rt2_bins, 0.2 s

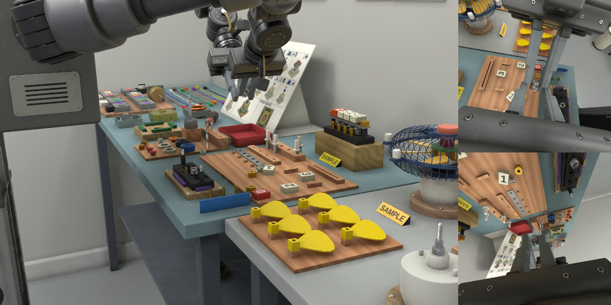R 461 -34 1065, 1 71 -70, -100 1 0, 16. L 460 -13 1050, 0 -70 -71, -100 0 0, 27. Base. Camera 69 -1175 1274, 28 92 -28, 95 -30 -3

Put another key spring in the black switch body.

0 128 128 128 128 128 128 255 128 130 131 128 128 128 193 128 128 128
